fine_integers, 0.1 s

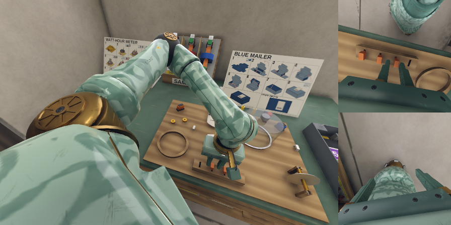R 167 -253 440, -1 0 -100, -63 -78 0, 110. L 352 154 924, 0 0 -100, -64 77 0, 26. Base. Head 58 44. Camera 113 70 1368, 38 61 -69, 85 -52 0
16732,-25305,44031,29613,-10472,-147,11000,35237,15447,92415,10737,-29494,67,2578,0,0,0,10194,7672

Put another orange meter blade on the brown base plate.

16723,-25297,44034,29613,-10472,-148,11000,35271,15432,92365,10767,-29496,48,0,0,-3,-2,10194,7672
